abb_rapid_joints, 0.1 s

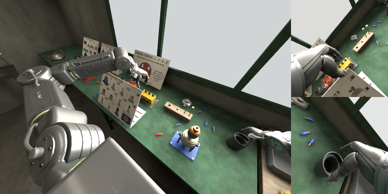R joints 88 38 -120 71 72 -27 42, 654 -238 109, 0 0 -100, 98 19 0, 81, tips 13 -10 103, 20 88 105, 5 90 106, -8 33 56, -17 33 50. L joints 121 90 -113 122 79 -63 25, 454 357 317, 0 0 -100, -98 18 0, 36, tips 12 -15 104, 20 -64 105, 5 -64 105, -9 -34 56, -17 -33 50. Torso joints 752. Base. Camera 116 53 665, 55 45 -70, 64 -77 0
T_ROB_R: MoveAbsJ [88.3,37.6,-120.4,71.4,71.9,-27.5,41.9], vmax, fine, tool0;
T_ROB_R: g_MoveTo 80.6;
T_ROB_R: Set_thumb [12.8,-10.4,103.1];
T_ROB_R: Set_index [19.6,88.3,104.6];
T_ROB_R: Set_middle [5.4,89.6,105.7];
T_ROB_R: Set_ring [-8.1,33.4,55.7];
T_ROB_R: Set_little [-17.5,32.6,50.0];
T_ROB_L: MoveAbsJ [121.3,90.1,-112.9,122.3,79.4,-62.7,25.1], vmax, fine, tool0;
T_ROB_L: g_MoveTo 36.0;
T_ROB_L: Set_thumb [12.3,-14.9,104.5];
T_ROB_L: Set_index [20.1,-63.6,105.3];
T_ROB_L: Set_middle [4.9,-63.5,105.5];
T_ROB_L: Set_ring [-8.7,-34.0,55.7];
T_ROB_L: Set_little [-17.5,-32.9,49.9];
Set_torso [752.1];
Set_base [0.0,0.0,0.0];

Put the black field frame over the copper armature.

T_ROB_R: MoveAbsJ [84.9,36.3,-120.1,68.4,70.5,-25.2,42.4], vmax, fine, tool0;
T_ROB_R: Set_thumb [12.8,-10.5,103.1];
T_ROB_R: Set_index [19.4,88.6,104.6];
T_ROB_R: Set_middle [5.3,89.0,105.6];
T_ROB_R: Set_ring [-9.0,33.4,55.8];
T_ROB_R: Set_little [-17.1,32.6,50.0];
T_ROB_L: g_MoveTo 36.4;
T_ROB_L: Set_thumb [11.8,-14.2,104.5];
T_ROB_L: Set_index [20.2,-64.1,105.2];
T_ROB_L: Set_middle [4.9,-64.2,105.5];
T_ROB_L: Set_little [-17.2,-33.0,50.0];
Set_base [-0.1,0.2,0.0];
